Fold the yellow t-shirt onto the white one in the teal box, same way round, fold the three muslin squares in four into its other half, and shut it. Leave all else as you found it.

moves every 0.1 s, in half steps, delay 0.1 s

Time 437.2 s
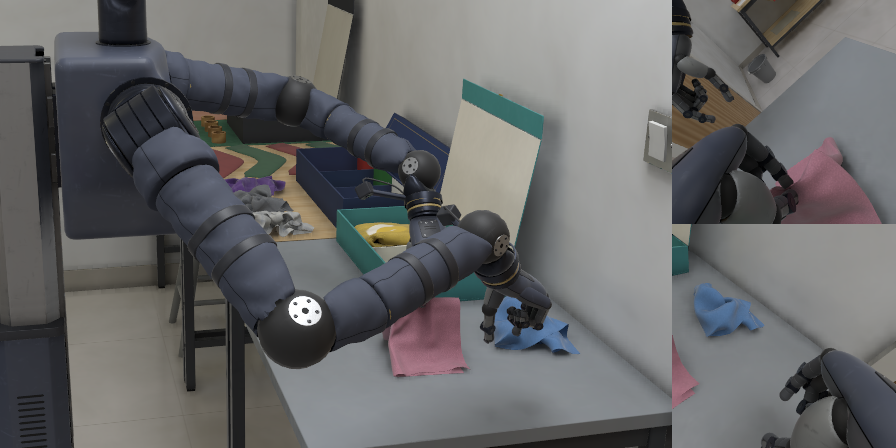C518 R568657608488597521587500550022t515521624i515573625m506543574r490540566l479539560e492626536 L541663655501600499483501598000t516460622i516444624m507455563r490457556l478458551e484596732

hold
L500486500
L502470501499498502500
L503454505500496500500
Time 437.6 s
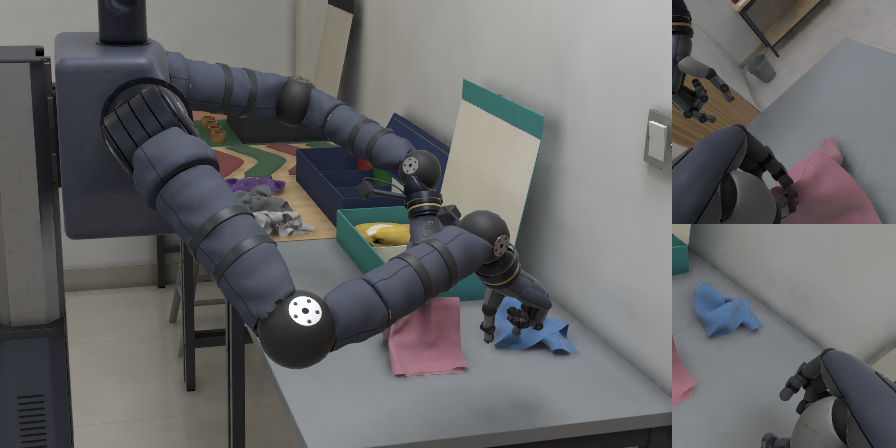C518 R568657608488597521587500550022t515521624i515573625m506543574r490540566l479539560e492626536 L541662655501600499482501598000t516460622i516444624m507455563r490457556l478458551e484594733

L500446506502494501500
L502446509502492501500
L503450511502490501500e498462512
L504458516499484502500e492462519
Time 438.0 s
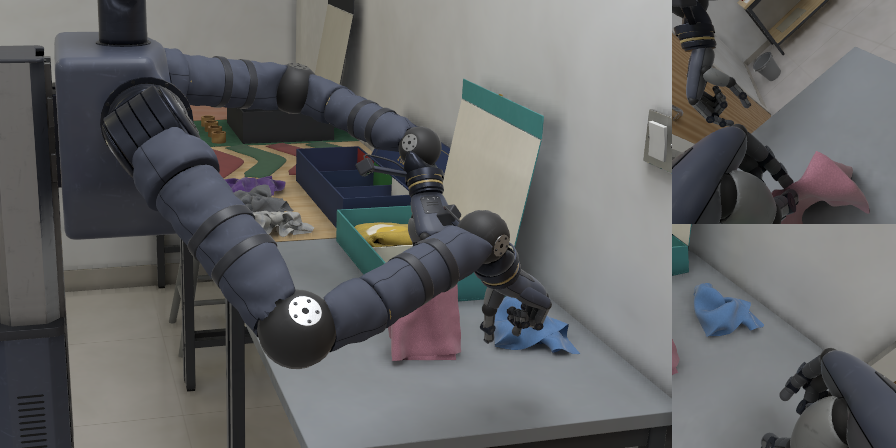C518 R568657608488597521587500550022t515521624i515573625m506543574r490540566l479539560e492626536 L542651657500600500477500597000t516460622i516444624m507455563r490457556l478458551e483587735

L503462518498478501500
L501464523498474499500
L502466528499474498500
L503468532498474499500
